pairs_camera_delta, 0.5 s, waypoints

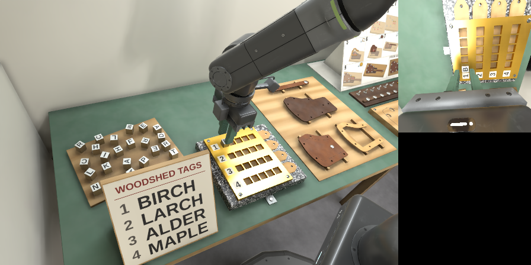R 69 6 657, -11 67 73, 43 69 -57, 24. Base. Camera 554, 10 -67 -74

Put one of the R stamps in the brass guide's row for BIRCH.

position x=-111 y=-13 z=-15 rotation rx=+3.0 ry=-18.9 rz=-21.1
